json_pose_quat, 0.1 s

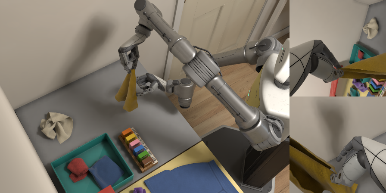R 649 75 158, 71 67 -21, 69 -73 0, 23, tips 14 24 134, 17 79 135, 7 47 80, -11 43 71. L 663 117 361, -34 62 -71, -82 -57 -10, 0, tips 17 -43 134, 18 -59 135, 7 -49 68, -11 -47 60. Base. Camera 452 919 1504, 9 -52 -85, -96 -26 6
{"right": {"position": [0.649, 0.075, 0.158], "rotation": [0.233, -0.722, -0.286, -0.585], "gripper": 0.023, "thumb": [0.014, 0.024, 0.134], "index": [0.017, 0.079, 0.135], "middle": [0.007, 0.047, 0.080], "ring": [-0.011, 0.043, 0.071]}, "left": {"position": [0.663, 0.117, 0.361], "rotation": [0.217, -0.829, 0.412, 0.311], "gripper": 0.000, "thumb": [0.017, -0.043, 0.134], "index": [0.018, -0.059, 0.135], "middle": [0.007, -0.049, 0.068], "ring": [-0.011, -0.047, 0.060]}, "base": [0.000, 0.000, 0.000]}

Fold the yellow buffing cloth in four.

{"right": {"position": [0.654, 0.081, 0.157], "gripper": 0.021, "thumb": [0.014, 0.025, 0.134], "index": [0.017, 0.077, 0.135], "middle": [0.007, 0.046, 0.080]}, "left": {"thumb": [0.019, -0.059, 0.128], "index": [0.020, -0.046, 0.129], "middle": [0.007, -0.048, 0.068]}}
